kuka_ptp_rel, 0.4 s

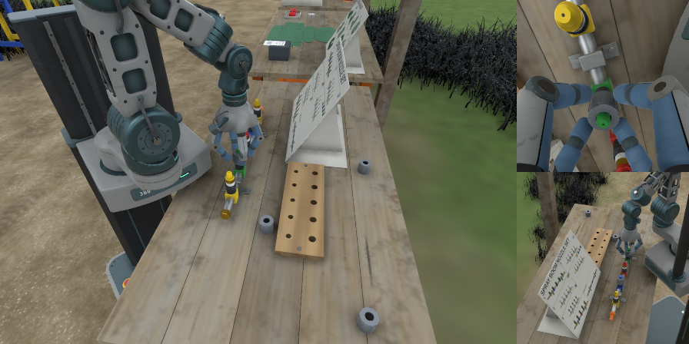R joints -6 -85 -8 144 0 44 -69, 219 243 97, 0 0 -100, -94 34 0, 40, tips 0 -29 158, 29 0 157, 0 29 157, -30 0 158. Torso joints 582. Base. Camera 776 -108 588, -61 46 -65, 61 79 -2

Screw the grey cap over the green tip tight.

PTP_REL {A1 0.51, A2 -0.79, A3 0.27, A4 -0.39, A5 0.22, A6 0.17, A7 -45.91}
GRIP(40.0)
